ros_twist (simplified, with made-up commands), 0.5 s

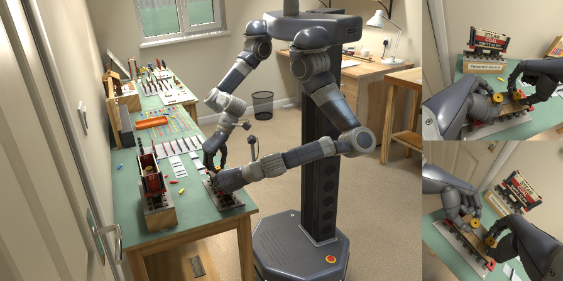R 426 148 96, 1 -1 -100, 96 27 0, 21, tips 16 27 124, 24 63 126, 6 63 126, -10 42 56, -22 42 51. L 428 216 81, 2 -78 -63, -100 -1 -2, 9, tips 20 -28 124, 18 -62 124, 6 -43 72, -10 -41 64, -22 -39 58. Base. Camera 692 1175 719, -22 -87 -43, -95 29 -11

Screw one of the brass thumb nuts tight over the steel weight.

right_twist: {linear: {x: -0.001, y: -0.002, z: 0.000}, angular: {x: 0.00, y: 0.02, z: 1.83}}
right_gripper: {position: 0.031}
right_thumb: {thumb_x: 0.001, thumb_y: -0.003, thumb_z: 0.000}
right_index: {index_x: 0.001, index_y: 0.015, index_z: -0.001}
right_middle: {middle_x: 0.000, middle_y: 0.011, middle_z: 0.000}
right_ring: {ring_x: 0.001, ring_y: -0.003, ring_z: 0.015}
right_little: {little_x: -0.001, little_y: -0.003, little_z: 0.010}
left_twist: {linear: {x: 0.000, y: -0.001, z: 0.000}, angular: {x: 0.00, y: 0.00, z: 0.00}}
left_gripper: {position: 0.014}
left_thumb: {thumb_x: 0.000, thumb_y: 0.000, thumb_z: 0.000}
left_index: {index_x: 0.000, index_y: 0.000, index_z: 0.000}
left_middle: {middle_x: 0.000, middle_y: 0.000, middle_z: 0.000}
left_ring: {ring_x: 0.000, ring_y: 0.000, ring_z: 0.000}
left_little: {little_x: 0.000, little_y: 0.000, little_z: 0.000}
cmd_vel: {linear: {x: 0.000, y: 0.000}, angular: {z: 0.000}}
